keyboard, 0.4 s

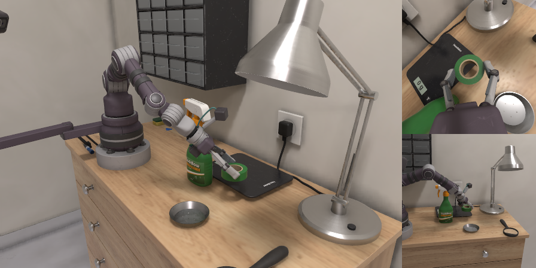R 69 334 679, 71 70 3, 4 0 -100, 60. Camera 1142, -1 34 94, 100 2 0

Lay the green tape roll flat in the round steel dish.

> a43 f11 s35 e16 x5
